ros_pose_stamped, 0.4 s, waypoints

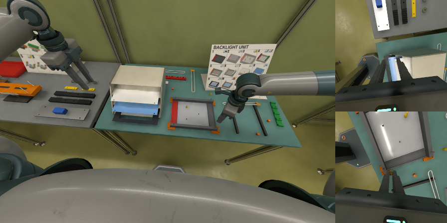R 452 -256 84, 0 -1 -100, 89 -46 0, 11. L 477 418 267, 0 0 -100, 100 0 0, 40. Base. Head 6 57. Camera 124 7 636, 54 5 -84, 10 -100 0
right_pose: {position: {x: 0.4515, y: -0.2561, z: 0.0841}, orientation: {x: 0.855, y: 0.518, z: -0.003, w: 0.002}}
right_gripper: {position: 0.0108}
left_pose: {position: {x: 0.4771, y: 0.4183, z: 0.2673}, orientation: {x: 0.706, y: 0.708, z: 0.001, w: 0.001}}
left_gripper: {position: 0.0397}
base: {forward: 0.0000, left: 0.0000, turn_left: 0.000}
head: {pan: 0.099, tilt: 0.999}

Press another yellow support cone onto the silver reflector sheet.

right_pose: {position: {x: 0.4772, y: -0.1010, z: 0.0728}, orientation: {x: 0.753, y: 0.658, z: -0.001, w: 0.000}}
right_gripper: {position: 0.0070}
left_pose: {position: {x: 0.4773, y: 0.4195, z: 0.2666}, orientation: {x: 0.706, y: 0.708, z: 0.000, w: 0.002}}
head: {pan: 0.097, tilt: 0.997}
